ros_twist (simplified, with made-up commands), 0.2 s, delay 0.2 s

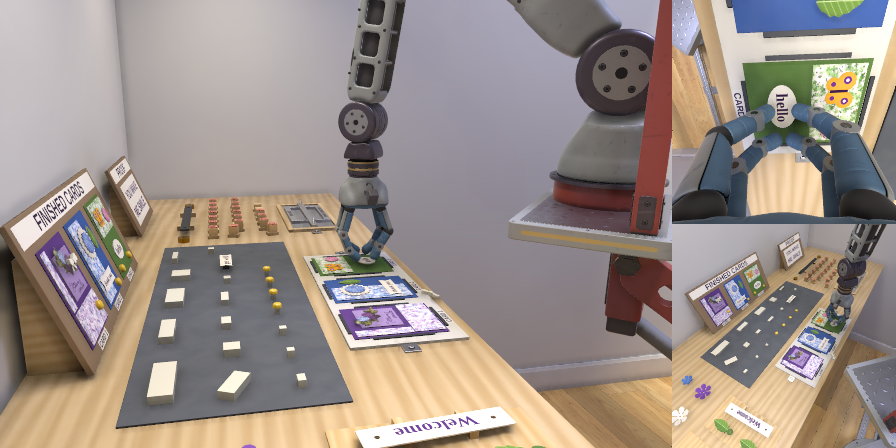R 658 59 23, -1 0 -100, 74 67 -1, 17, tips 18 -17 147, 18 16 147, -18 9 144, -18 -10 144. Base. Camera 142 1018 351, 50 -83 -24, -86 -52 0

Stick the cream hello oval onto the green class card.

twist: {linear: {x: 0.008, y: -0.005, z: -0.023}, angular: {x: 0.00, y: 0.00, z: 0.04}}
gripper: {position: 0.002}
thumb: {thumb_x: 0.000, thumb_y: 0.000, thumb_z: 0.000}
index: {index_x: 0.000, index_y: 0.006, index_z: -0.001}
middle: {middle_x: 0.000, middle_y: 0.000, middle_z: 0.000}
ring: {ring_x: 0.000, ring_y: -0.007, ring_z: -0.001}
cmd_vel: {linear: {x: 0.000, y: 0.000}, angular: {z: 0.00}}
